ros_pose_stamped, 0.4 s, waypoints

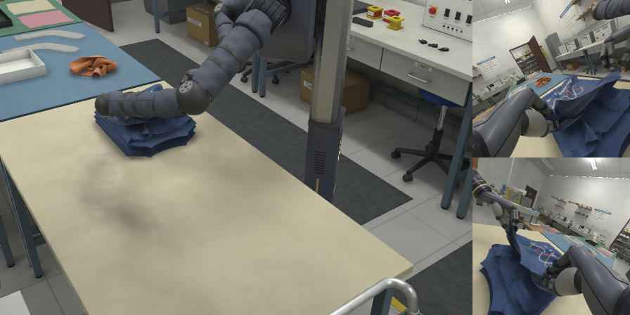R 392 81 953, 40 28 -87, 91 -2 41, 0, tips 16 37 126, 23 51 126, 4 53 126, -12 47 122, -28 49 109. L 535 277 953, 2 -46 -89, -53 75 -41, 0, tips 15 -39 126, 17 -54 126, 5 -51 128, -13 -47 122, -28 -49 109. Base. Camera -311 1665 1783, 26 -80 -54, -95 -31 0
right_pose: {position: {x: 0.3919, y: 0.0810, z: 0.9530}, orientation: {x: 0.671, y: 0.697, z: 0.247, w: 0.047}}
right_gripper: {position: 0.0000}
right_thumb: {thumb_x: 0.0164, thumb_y: 0.0374, thumb_z: 0.1256}
right_index: {index_x: 0.0233, index_y: 0.0514, index_z: 0.1261}
right_middle: {middle_x: 0.0041, middle_y: 0.0528, middle_z: 0.1258}
right_ring: {ring_x: -0.0124, ring_y: 0.0469, ring_z: 0.1217}
right_little: {little_x: -0.0278, little_y: 0.0494, little_z: 0.1095}
left_pose: {position: {x: 0.5348, y: 0.2768, z: 0.9525}, orientation: {x: 0.269, y: -0.933, z: 0.234, w: 0.054}}
left_gripper: {position: 0.0000}
left_thumb: {thumb_x: 0.0146, thumb_y: -0.0390, thumb_z: 0.1256}
left_index: {index_x: 0.0169, index_y: -0.0537, index_z: 0.1261}
left_middle: {middle_x: 0.0049, middle_y: -0.0510, middle_z: 0.1275}
left_ring: {ring_x: -0.0128, ring_y: -0.0473, ring_z: 0.1216}
left_little: {little_x: -0.0279, little_y: -0.0487, little_z: 0.1094}
base: {forward: 0.0000, left: 0.0000, turn_left: 0.000}

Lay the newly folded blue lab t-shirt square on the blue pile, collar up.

right_pose: {position: {x: 0.3848, y: 0.0854, z: 0.9345}, orientation: {x: 0.636, y: 0.723, z: 0.260, w: 0.071}}
right_thumb: {thumb_x: 0.0184, thumb_y: 0.0702, thumb_z: 0.1105}
right_index: {index_x: 0.0193, index_y: 0.0337, index_z: 0.1178}
right_middle: {middle_x: 0.0048, middle_y: 0.0435, middle_z: 0.1210}
right_ring: {ring_x: -0.0124, ring_y: 0.0476, ring_z: 0.1217}
right_little: {little_x: -0.0277, little_y: 0.0500, little_z: 0.1095}
left_pose: {position: {x: 0.5318, y: 0.2814, z: 0.9348}, orientation: {x: 0.258, y: -0.930, z: 0.261, w: 0.037}}
left_thumb: {thumb_x: 0.0187, thumb_y: -0.0724, thumb_z: 0.1101}
left_index: {index_x: 0.0193, index_y: -0.0351, index_z: 0.1189}
left_middle: {middle_x: 0.0051, middle_y: -0.0389, middle_z: 0.1211}
left_ring: {ring_x: -0.0128, ring_y: -0.0479, ring_z: 0.1215}
left_little: {little_x: -0.0278, little_y: -0.0486, little_z: 0.1094}
base: {forward: -0.0001, left: 0.0000, turn_left: 0.000}
